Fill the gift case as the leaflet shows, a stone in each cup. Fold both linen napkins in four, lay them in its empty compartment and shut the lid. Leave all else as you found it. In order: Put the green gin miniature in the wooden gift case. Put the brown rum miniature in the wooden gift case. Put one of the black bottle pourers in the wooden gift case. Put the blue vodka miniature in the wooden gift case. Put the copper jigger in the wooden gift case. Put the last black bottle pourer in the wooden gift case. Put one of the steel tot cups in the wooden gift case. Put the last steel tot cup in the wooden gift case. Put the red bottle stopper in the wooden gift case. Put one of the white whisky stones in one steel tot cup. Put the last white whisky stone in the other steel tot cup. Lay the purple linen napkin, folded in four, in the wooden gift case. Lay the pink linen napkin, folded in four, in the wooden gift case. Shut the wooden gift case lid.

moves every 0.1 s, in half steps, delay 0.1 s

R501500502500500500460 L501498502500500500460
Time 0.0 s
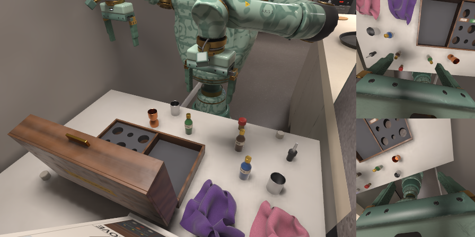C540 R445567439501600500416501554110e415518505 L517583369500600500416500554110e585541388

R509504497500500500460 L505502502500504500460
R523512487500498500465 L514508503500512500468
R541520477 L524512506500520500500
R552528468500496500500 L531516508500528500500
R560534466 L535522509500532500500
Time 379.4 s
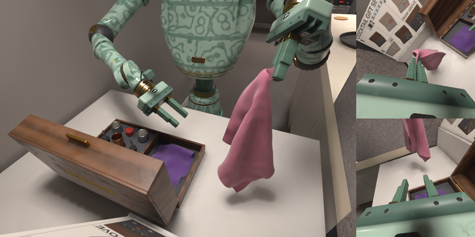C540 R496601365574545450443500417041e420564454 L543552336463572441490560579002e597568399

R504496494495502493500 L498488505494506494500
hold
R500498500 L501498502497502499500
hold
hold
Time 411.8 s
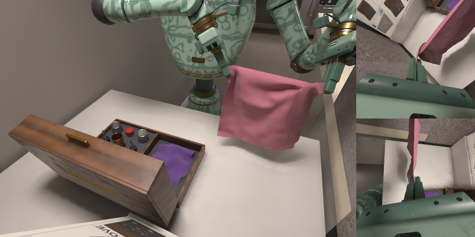C540 R531574382544581460474469409002e440534430 L586574355463571440495564577002e616590434

R504526494 L499530498
R500528489 L495532491
R495530485 L493532486e465516504
R490530484 L493530486500498500500e465516502
R490528484 L491528486e471512502
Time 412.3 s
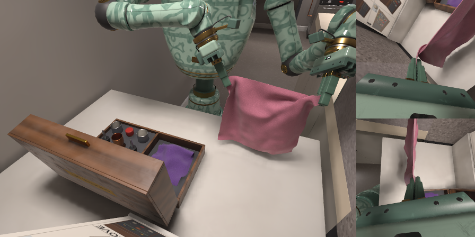C540 R531582379543581460474468409002e441539430 L585582352463571440495563577002e609594437

R491526482 L489524483e474508499
R491524480 L490524478
R489522476 L490524478
R489522476 L488522479
R490520478 L487520477
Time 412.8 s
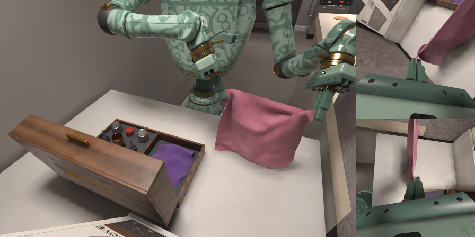C540 R528589373543581460474468409002e442543431 L582590347463571439495563577002e602596436

R487520477 L489522476
R487522477 L490522478
R489522476 L488522479
R489520476 L488522479e478502493
R489520476 L487522477
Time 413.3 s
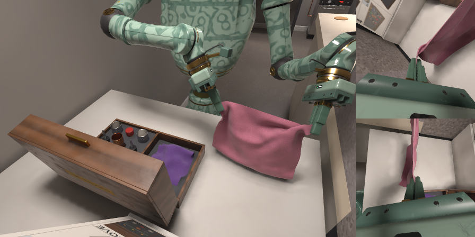C540 R525596367543581460474468409002e443547431 L579596340464571439495563577002e598597434

R490522478 L487522477
R489522476 L488522479
R489522476 L490522478
R487522477 L490522478
R489522476 L488522479
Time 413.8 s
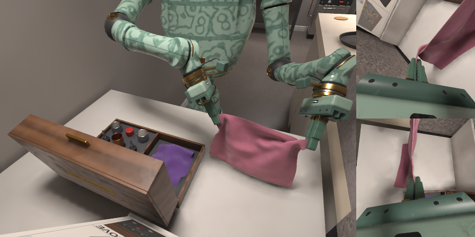C540 R522602360543581460474468409002e446550431 L576603334464571439494563577002e594596432

R489520476 L487522477
R489520476 L489522476
R489522476 L490522478
R490522478 L488520479e485496488
R487520477 L488520479e484496486
